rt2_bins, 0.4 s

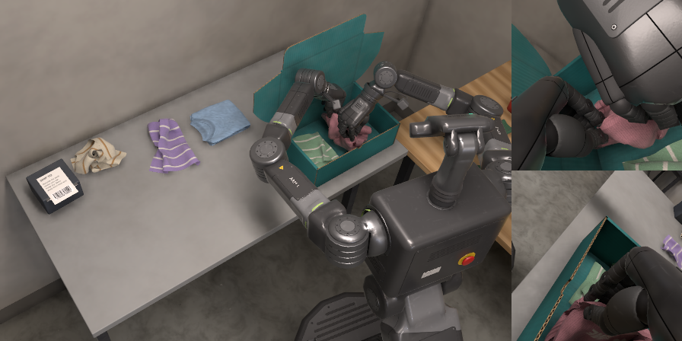R 461 -68 112, 0 0 -100, -25 97 0, 1, tips 14 36 125, 21 51 126, 1 52 126, -13 48 122, -27 49 109. L 569 -50 113, 0 0 -100, -26 97 0, 0, tips 14 -42 125, 22 -53 126, 3 -49 126, -13 -47 122, -28 -49 109. Base. Camera -535 726 1560, 54 -26 -80, -38 -92 3

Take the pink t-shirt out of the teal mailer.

0 128 117 159 128 128 126 255 128 128 128 128 128 128 128 128 128 128 128 128 128 128 128 128 121 159 128 128 128 255 128 128 128 128 128 128 128 128 128 128 128 128 128 128 128 128 128 128
